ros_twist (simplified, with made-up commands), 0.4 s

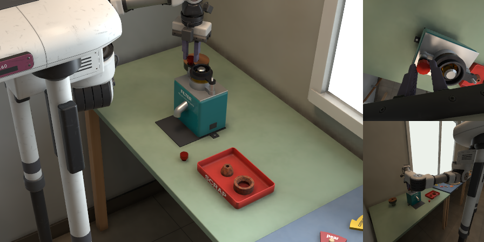R 688 215 222, 0 0 -100, 55 -83 0, 25. Base. Camera -245 -1120 1212, 44 66 -61, 83 -55 2

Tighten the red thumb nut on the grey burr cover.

twist: {linear: {x: 0.000, y: 0.000, z: 0.000}, angular: {x: 0.00, y: 0.00, z: 0.01}}
gripper: {position: 0.040}
cmd_vel: {linear: {x: 0.000, y: 0.000}, angular: {z: 0.000}}
